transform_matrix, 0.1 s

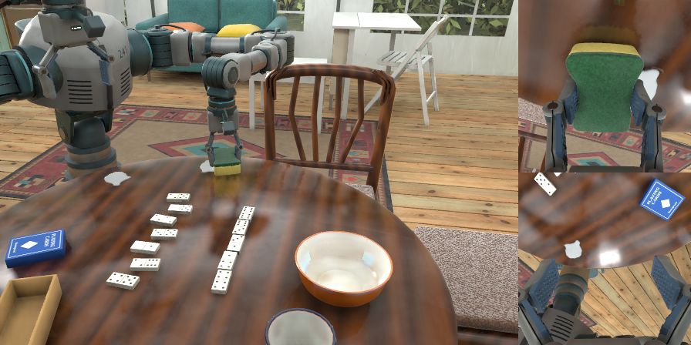R 411 -188 267, 0 0 -100, 0 -100 0, 96. L 437 133 23, 0 1 -100, -63 -78 -1, 52. Base. Camera 1132 -535 487, -58 67 -46, 76 66 0
right matrix: 1.000 -0.002 -0.004 0.411 -0.002 -1.000 0.003 -0.188 -0.004 -0.003 -1.000 0.267; gripper: 0.096
left matrix: 0.779 -0.627 0.003 0.437 -0.627 -0.779 0.011 0.133 -0.005 -0.010 -1.000 0.023; gripper: 0.052
base: 0.000 0.000 0.000

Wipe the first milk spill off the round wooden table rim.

left matrix: 0.795 -0.607 0.002 0.413 -0.607 -0.795 0.011 0.115 -0.005 -0.010 -1.000 0.022; gripper: 0.050
